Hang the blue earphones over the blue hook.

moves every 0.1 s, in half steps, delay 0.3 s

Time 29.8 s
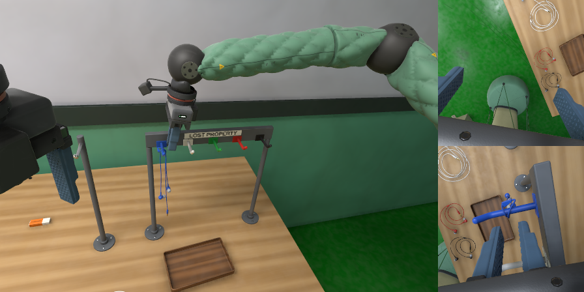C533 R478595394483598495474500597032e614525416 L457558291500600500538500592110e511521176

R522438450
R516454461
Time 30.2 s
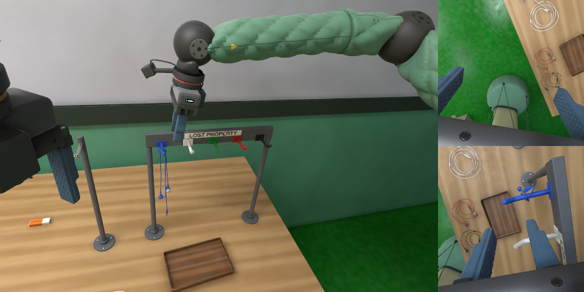C533 R482583387483598495474500597038e617519414 L457558291500600500538500592110e511521176

R505490493500500500503
hold
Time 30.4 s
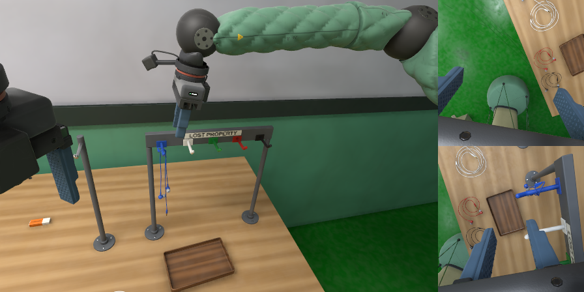C533 R483578383483598495474500597038e618517413 L457558291500600500538500592110e511521176

hold
L503496497
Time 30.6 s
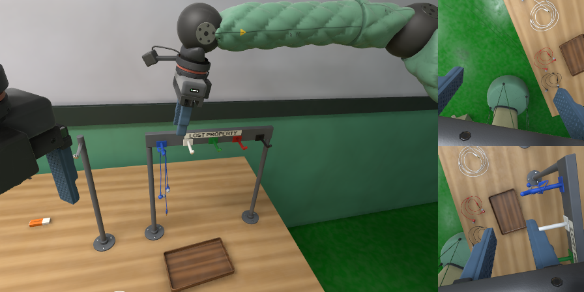C533 R484576381483598495474500597038e618516412 L457558291500600500538500592110e511521176

hold
hold
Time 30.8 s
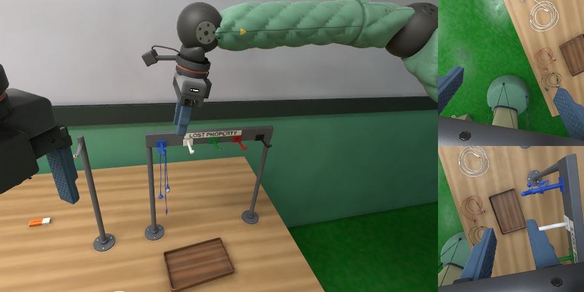C533 R484576381483598495474500597040e618516412 L456558291500600500538500592110e511521176

hold
hold
hold
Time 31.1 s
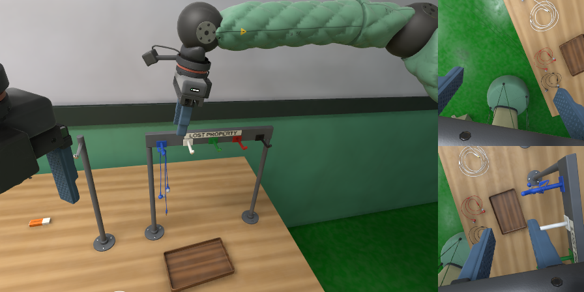C533 R484576381483598495474500597041e618516412 L456558291500600500538500592110e511521176

hold
R500498497
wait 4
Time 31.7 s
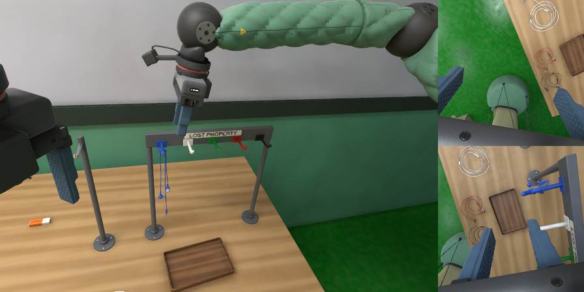C533 R484576381483598495474500597041e618516412 L457558291500600500538500592110e511521176

R504496499
hold
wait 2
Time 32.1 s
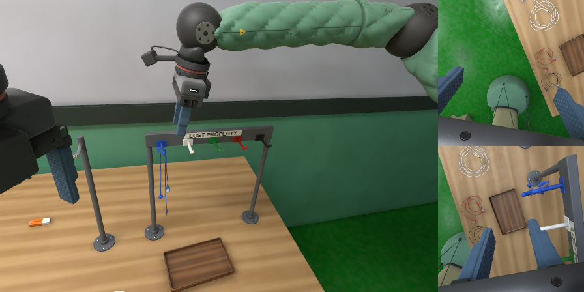C533 R484576381483598495474500597041e618516412 L456558291500600500538500592110e511521176

hold
hold
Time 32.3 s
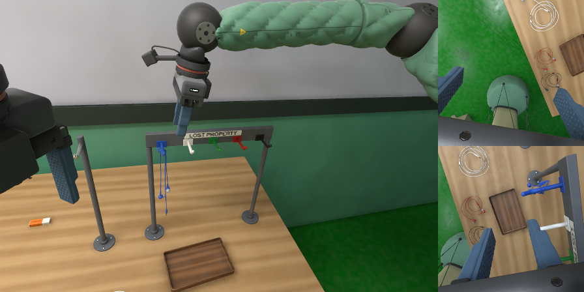C533 R484576381483598495474500597041e618516412 L456558291500600500538500592110e511521176

hold
hold
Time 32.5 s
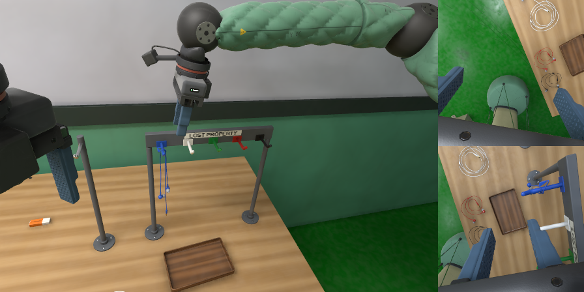C533 R484576381483598495474500597041e618516412 L457558291500600500538500592110e511521176

hold
hold
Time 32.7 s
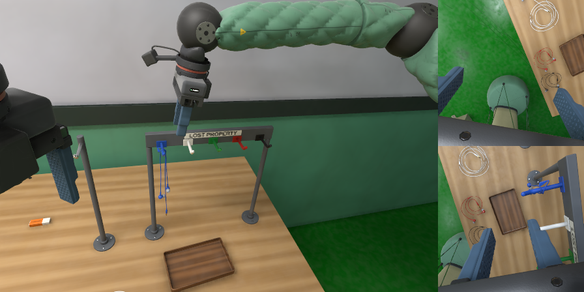C533 R484576381483598495474500597041e618516412 L456558291500600500538500592110e511521176

hold
hold
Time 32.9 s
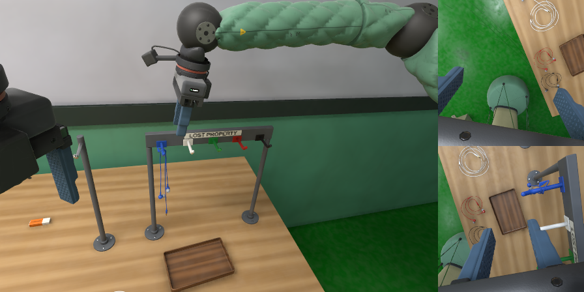C533 R484576381483598495474500597041e618516412 L456558291500600500538500592110e511521176

done
